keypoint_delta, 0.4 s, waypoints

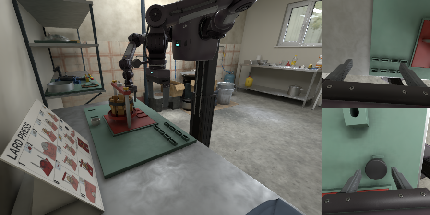R -247 382 1124, 0 100 0, 86 0 51, 70. L -15 186 573, 0 100 0, -51 0 86, 110. Base. Camera 451, 0 36 93, 100 0 0

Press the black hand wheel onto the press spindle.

R501527498534500522465501481 L499500500 B500500500
